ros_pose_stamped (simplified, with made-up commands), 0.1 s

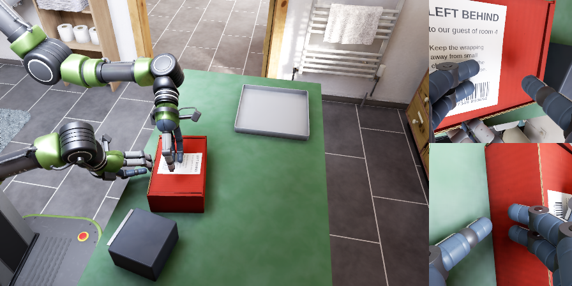R 564 11 46, 65 46 -60, 67 4 74, 15, tips 0 -17 145, 12 15 147, -12 15 147. L 653 -12 106, 13 -46 -88, -1 -89 46, 42, tips 0 29 146, 12 -28 147, -12 -33 148. Base. Camera 806 -577 737, -6 71 -70, 100 8 0
right_pose: {position: {x: 0.5641, y: 0.0111, z: 0.0455}, orientation: {x: 0.549, y: 0.708, z: 0.425, w: 0.130}}
right_gripper: {position: 0.0148}
right_thumb: {thumb_x: 0.0000, thumb_y: -0.0168, thumb_z: 0.1454}
right_index: {index_x: 0.0115, index_y: 0.0155, index_z: 0.1467}
right_middle: {middle_x: -0.0115, middle_y: 0.0145, middle_z: 0.1465}
left_pose: {position: {x: 0.6534, y: -0.0116, z: 0.1059}, orientation: {x: 0.969, y: 0.012, z: 0.064, w: 0.237}}
left_gripper: {position: 0.0424}
left_thumb: {thumb_x: 0.0000, thumb_y: 0.0291, thumb_z: 0.1456}
left_index: {index_x: 0.0115, index_y: -0.0280, index_z: 0.1468}
left_middle: {middle_x: -0.0115, middle_y: -0.0328, middle_z: 0.1477}
base: {forward: 0.0000, left: 0.0000, turn_left: 0.000}

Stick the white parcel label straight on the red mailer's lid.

right_pose: {position: {x: 0.5630, y: 0.0110, z: 0.0448}, orientation: {x: 0.550, y: 0.708, z: 0.425, w: 0.128}}
right_gripper: {position: 0.0158}
right_thumb: {thumb_x: 0.0000, thumb_y: -0.0168, thumb_z: 0.1455}
right_index: {index_x: 0.0115, index_y: 0.0156, index_z: 0.1466}
right_middle: {middle_x: -0.0115, middle_y: 0.0166, middle_z: 0.1474}
left_pose: {position: {x: 0.6243, y: -0.0130, z: 0.0962}, orientation: {x: 0.969, y: 0.014, z: 0.059, w: 0.240}}
left_gripper: {position: 0.0512}
left_thumb: {thumb_x: 0.0000, thumb_y: 0.0285, thumb_z: 0.1458}
left_index: {index_x: 0.0115, index_y: -0.0276, index_z: 0.1468}
left_middle: {middle_x: -0.0115, middle_y: -0.0498, middle_z: 0.1487}
base: {forward: -0.0001, left: -0.0001, turn_left: 0.000}
